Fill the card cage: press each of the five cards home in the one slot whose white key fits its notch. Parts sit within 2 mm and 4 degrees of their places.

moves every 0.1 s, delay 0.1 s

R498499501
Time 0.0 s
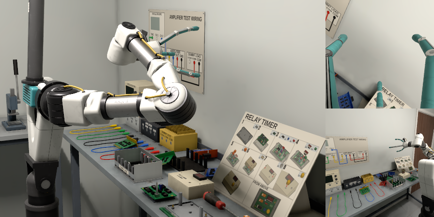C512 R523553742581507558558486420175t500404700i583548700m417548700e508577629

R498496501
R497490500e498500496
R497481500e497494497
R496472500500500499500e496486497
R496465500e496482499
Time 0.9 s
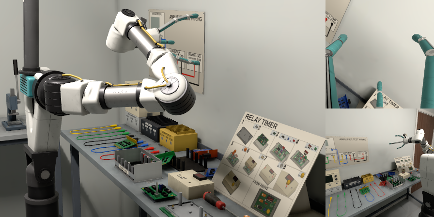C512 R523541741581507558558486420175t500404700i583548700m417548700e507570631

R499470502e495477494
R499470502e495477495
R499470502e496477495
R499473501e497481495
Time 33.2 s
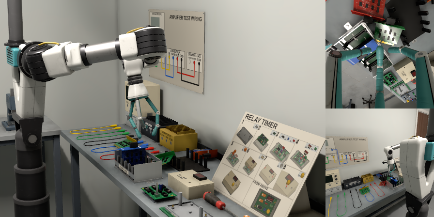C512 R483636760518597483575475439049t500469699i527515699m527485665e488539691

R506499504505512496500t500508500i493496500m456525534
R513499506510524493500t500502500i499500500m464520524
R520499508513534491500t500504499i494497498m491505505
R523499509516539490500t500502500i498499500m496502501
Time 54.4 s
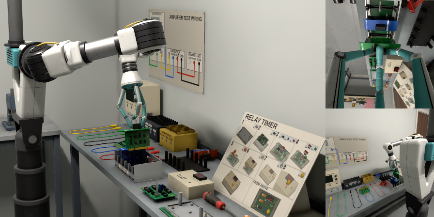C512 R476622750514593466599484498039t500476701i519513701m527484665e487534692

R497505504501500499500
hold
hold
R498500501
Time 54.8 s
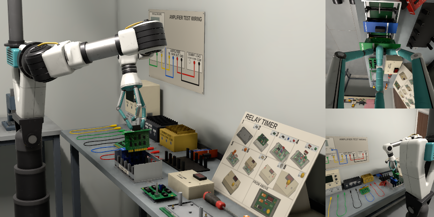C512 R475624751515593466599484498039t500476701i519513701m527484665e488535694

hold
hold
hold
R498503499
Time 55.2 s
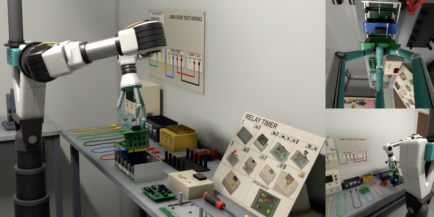C512 R475624752515593466599483498039t500476701i519513701m527484665e488535694

R498509499499501501500
R498516499
R499520499
R499520500500500500500
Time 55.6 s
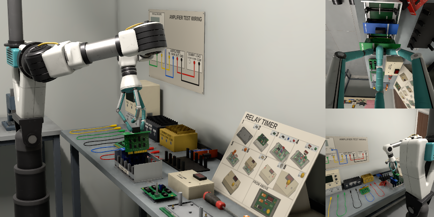C512 R475626751514593466599484497039t500476701i519513701m527484665e488536694

R498518500
R498516500
R499515500
R501514496e500504495
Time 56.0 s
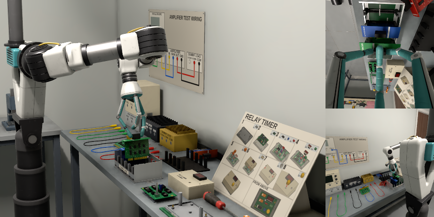C512 R475633751514593466599484497039t500476701i519513701m527484665e489540695

R503513492e499505490
R502509491
R501505494
hold
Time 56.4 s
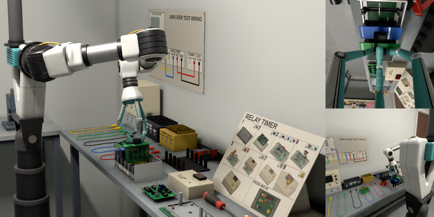C512 R476637749514593466599484497039t500476701i519513701m527484665e489541694

hold
hold
R498509500
R498518500
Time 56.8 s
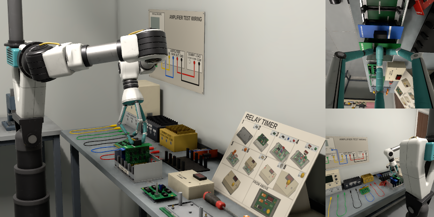C512 R476638748514593466599484497039t500476701i519513701m527484665e489541693

R498524500i498496499
R499523501
R499521501
R498518500
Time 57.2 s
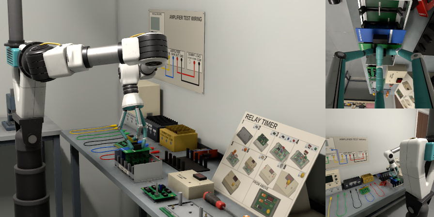C512 R476644748514593466599484497038t500476700i518513700m527484665e490545694

R500518500
R501516500
R502509500
R502501500
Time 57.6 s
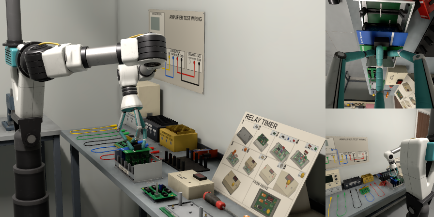C512 R475645749514593466599484498037t500481698i517517698m527484665e490546695

R502496500
R501493500i500496500
R500493500t500502500
hold
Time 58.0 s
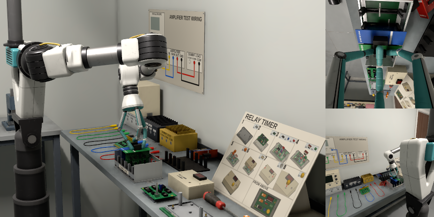C512 R476644749514593466599485498038t500477700i518514700m527484665e490545694

hold
hold
Rt500503499
Rt500502500i499497500
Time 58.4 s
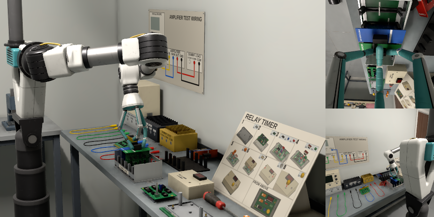C512 R476643748514593466599484497039t500476700i519514699m527484665e490545694

Rt500497500i503502500
Rt500498499
Rt500498499
R498499500t500497500i503502500
Rt500496500i504501500
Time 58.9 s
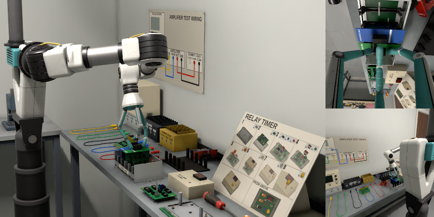C512 R476643749514593466599484497043t500473700i522516700m527484665e490545694

Rt500496500
Ri503499500
hold
hold
hold
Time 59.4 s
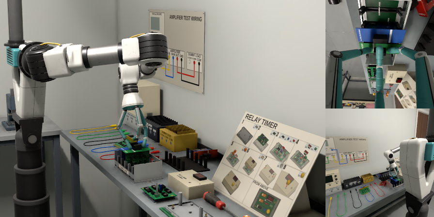C512 R476643748514593466599484497049t500469700i527516700m527484665e490545694

R498485508501503499500e499491500
R496473517503507498500e498484506
R494467538507516495500
R490471557511524492500
R488480573515531490500
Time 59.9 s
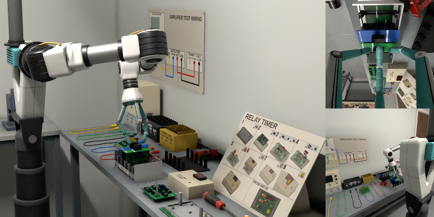C512 R476637753514594468598482491049t500469700i527516700m527484665e490541696

R486488581517535489500
R485494585518536489500
R485497586518537490500e498501559
R485499587519538491500e495502559
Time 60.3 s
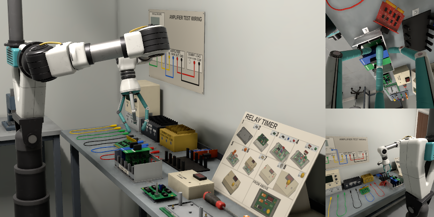C512 R473633776515596478586476455049t500469700i527516700m527484665e491539712

R485499587519538492500e492501558
R485499586519538493500
R485499586520538495500
R485501586520538496500
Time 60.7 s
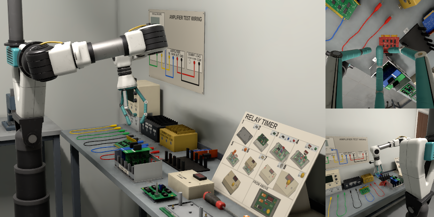C512 R469633804518598490559481421049t500469700i527516700m527484665e489540732

R486505584520538497500
R486515579519535497500
R487525570517531498500
R489540555514524498500
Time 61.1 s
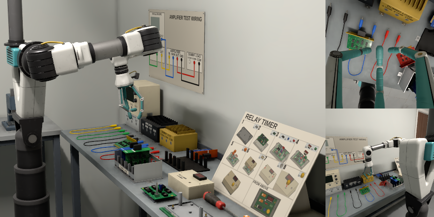C512 R465634831520598502522498402049t500469700i527516700m527484665e484543749

R492550540511518498500
R495553524507511499500
R497548513
R498534505
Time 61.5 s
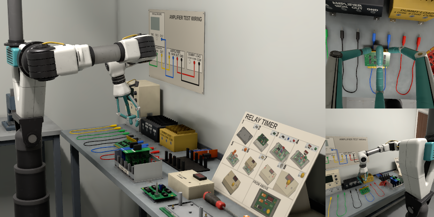C512 R463648846523597509499510400049t500469700i527516700m527484665e479552761

hold
hold
hold
hold
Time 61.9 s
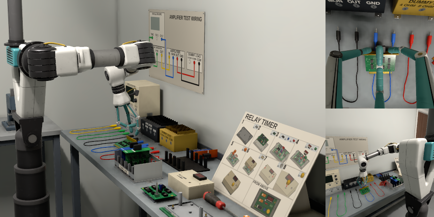C512 R463656848523597510498511401049t500469700i527516700m527484665e478557762

hold
R501509500
R503518500501500500500e500508500
R504525500
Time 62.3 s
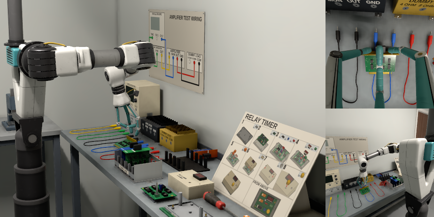C512 R463657848523597511498511401049t500469700i527516700m527484665e479558762

R503523501
R501516501
R500508501
hold
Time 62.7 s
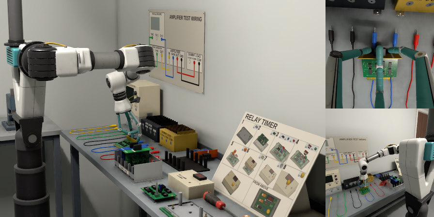C512 R464664848523597511498512401049t500469700i527516700m527484665e478561763

hold
hold
Rt500503500i497498500
hold
Rt500503500
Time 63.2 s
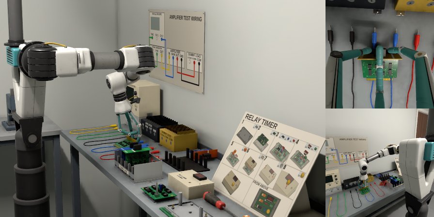C512 R465665848523597511498512401047t500470700i525515700m527484665e478561763

Rt500503500i497498500
Rt500503500
Rt500503500i497498500
Rt500504500i497498500
hold
Rt500504499i497498500
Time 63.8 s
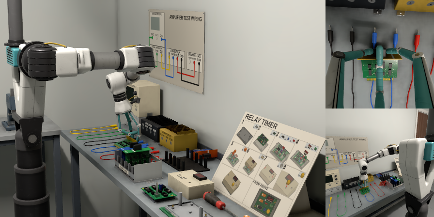C512 R465665848523597511498512401040t500475700i521512700m527484665e478561763

Rt500505499
Rt500505499i497497500
Rt500505499i496496499
Rt500505499i496495499
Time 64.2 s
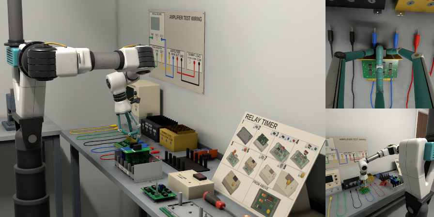C512 R465665848523597511498512401039t500477700i521513700m527484665e478561763

Ri497494499
R498498500499500501500t500503500i497497499
R498488499495500508500t500502500
R496476499490501518500i497498499
R494464497485501527500
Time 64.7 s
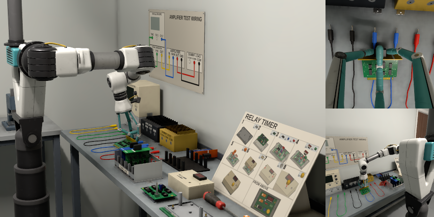C512 R464663847519598509497510401039t500477700i521513701m527484665e478561763

R490459496482500535500
R484458494480500539500i498497499
R479460492480500541500
R477460490482500536500
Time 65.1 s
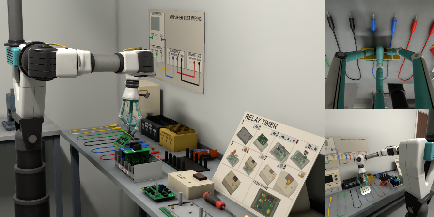C512 R459652845484598490496489401039t500477700i521514700m527484665e477565763

R477458490487500528500
R481458492496500510500
R485462493504500495500
R490473495506500489500
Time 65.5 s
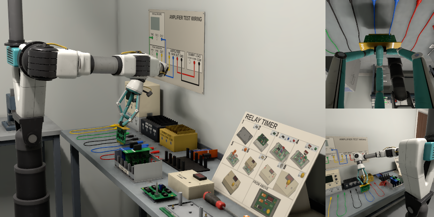C512 R451639841459589479501477403039t500477700i521514700m527484665e474568768

R494484497
hold
hold
hold
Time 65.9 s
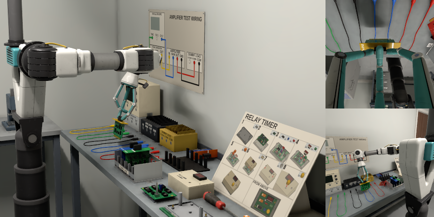C512 R450634840467593483499482402039t500477700i521514700m527484665e478562764

hold
R498483500
R499467499500499500500
R501447492500496500500
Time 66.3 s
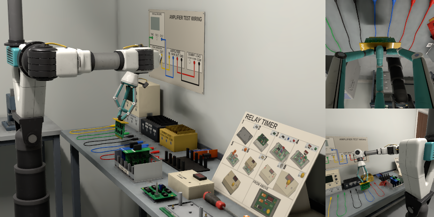C512 R450633840467593483499482402039t500477700i521514700m527484665e478562764

R504439480500491500500
R510446460500482500500
R515461441500474500500e519473461
R520479426499467500500e522474450
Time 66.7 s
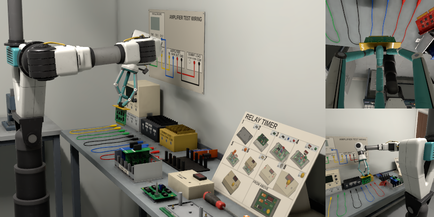C512 R452616833470593480510482402039t500477700i521514700m527484665e480553760

R522489419499464500500e520468445
R522495415499462500500e518468440
R521498414499461500500e514467438
R521499414499461500500e511470435
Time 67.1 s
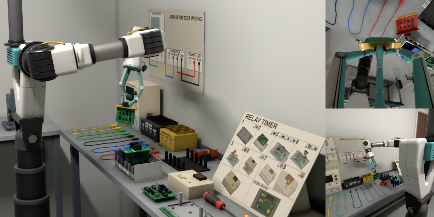C512 R460613808480593470545482413039t500477700i521514700m527484665e486544743

R521499414499461500500e509478432
R521499414499462500500e505479428
R521499413499462500500e500478424
R521499413499462500500e496482419
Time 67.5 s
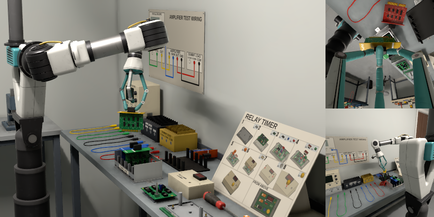C512 R468613781494593465577482438039t500477700i521514700m527484665e489535722

R520499413499461500500e492490414
R520504416499463500500e489503411
R518511422499465500500e485510414
R514521440499473500500
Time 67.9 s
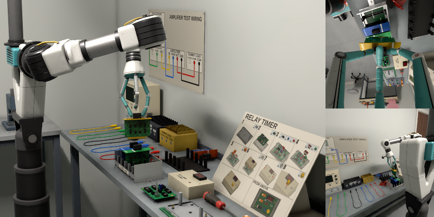C512 R476613754509594466595482474039t500477700i521514700m527484665e487531696

R508527461499482499500
R503523481
R501514493
R499505499499499500500
